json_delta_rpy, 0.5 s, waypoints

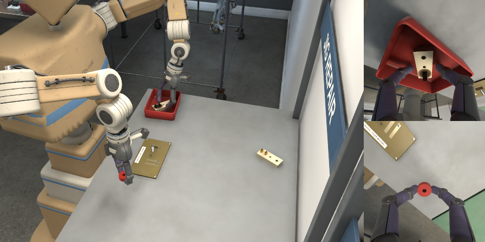R 357 -270 932, 0 -1 -100, 76 -65 0, 23, tips 0 -20 145, 0 20 146. L 301 196 843, -23 -25 -94, 74 -68 0, 47, tips 0 33 146, 0 -31 146. Base. Camera 724 -867 1699, -24 73 -64, 95 31 0

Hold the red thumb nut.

{"right": {"position": {"x": -0.1, "y": -0.1, "z": 0.1}, "rotation": {"roll": 0.1, "pitch": 0.0, "yaw": 0.0}, "grip": 0.06, "thumb": {"thumb_x": 0.0, "thumb_y": 18.2, "thumb_z": -7.1}, "index": {"index_x": 0.0, "index_y": -27.9, "index_z": -13.0}}, "left": {"position": {"x": 0.2, "y": 0.2, "z": 39.5}, "grip": 0.38, "thumb": {"thumb_x": 0.0, "thumb_y": 0.3, "thumb_z": -0.3}, "index": {"index_x": 0.0, "index_y": -1.4, "index_z": 0.1}}, "base": {"forward": 0.1, "left": 0.0, "turn_left": 0.0}}
